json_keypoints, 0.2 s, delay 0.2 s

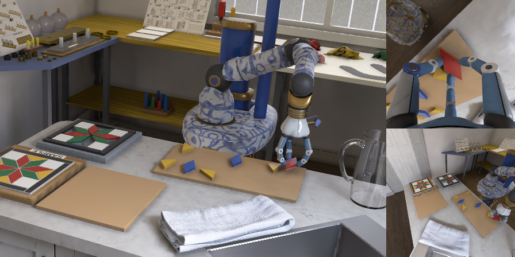R 423 366 50, 0 0 -100, 93 36 0, 38, tips 0 -26 147, 26 15 147, -22 13 147. Base. Camera 2135 602 789, -88 -29 -36, -34 94 7
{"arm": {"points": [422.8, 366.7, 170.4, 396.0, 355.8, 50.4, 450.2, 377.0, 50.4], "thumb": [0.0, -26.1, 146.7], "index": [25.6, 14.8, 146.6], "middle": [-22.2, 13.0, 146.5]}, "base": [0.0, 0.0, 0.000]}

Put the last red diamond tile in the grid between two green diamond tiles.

{"arm": {"points": [439.7, 290.4, 202.6, 420.4, 281.6, 82.6, 459.8, 299.2, 82.7], "thumb": [0.0, -21.0, 145.2], "index": [18.0, 10.6, 144.4], "middle": [-15.3, 9.9, 144.5]}}
